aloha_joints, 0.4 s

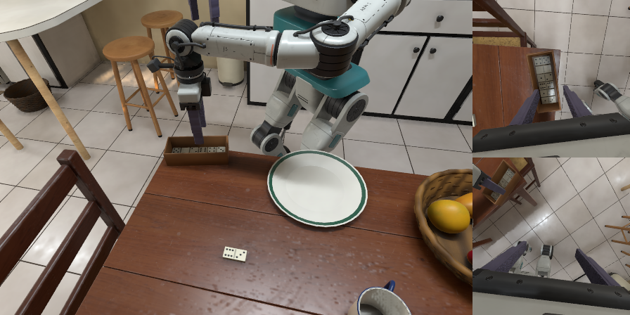R joints 110 41 -85 114 111 -100 76, 375 -148 267, 0 0 -100, 0 -100 0, 128. L joints 81 21 -82 71 81 -92 17, 554 117 85, 0 0 -100, -54 -84 0, 62. Torso joints 317. Camera 760 665 567, -35 -60 -72, -84 54 -4
[1.415, 0.358, -1.432, 1.235, 1.405, -1.602, 0.291, 0.49, 1.917, 0.714, -1.486, 1.989, 1.938, -1.739, 1.319, 1.00, 0.317]

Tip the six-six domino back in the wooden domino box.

[1.404, 0.353, -1.465, 1.219, 1.407, -1.564, 0.278, 0.49, 1.915, 0.710, -1.488, 1.984, 1.938, -1.741, 1.318, 1.00, 0.317]
